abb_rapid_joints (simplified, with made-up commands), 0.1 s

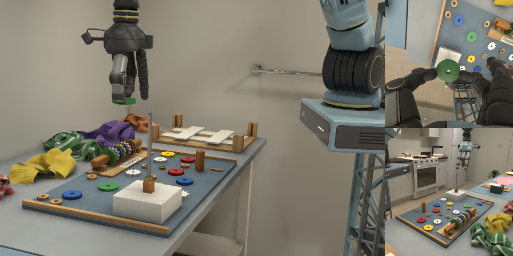R joints -48 30 -37 100 21 57 96, 674 225 1074, 1 0 -100, -6 -100 0, 46, tips 0 -37 160, 30 95 176, 0 32 161, -30 99 175. Torso joints 508. Camera 495 1294 1243, 1 -98 -22, -100 -2 4
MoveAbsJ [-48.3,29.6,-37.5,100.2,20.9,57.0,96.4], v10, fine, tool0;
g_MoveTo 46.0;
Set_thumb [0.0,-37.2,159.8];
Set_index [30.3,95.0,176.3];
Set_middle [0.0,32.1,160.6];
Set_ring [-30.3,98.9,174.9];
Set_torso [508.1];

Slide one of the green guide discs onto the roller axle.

MoveAbsJ [-52.7,26.0,-39.6,104.9,19.8,56.3,103.7], v300, fine, tool0;
g_MoveTo 30.9;
Set_thumb [0.0,-31.2,157.8];
Set_index [30.3,94.6,176.5];
Set_middle [0.0,23.1,157.5];
Set_ring [-30.3,96.9,175.9];
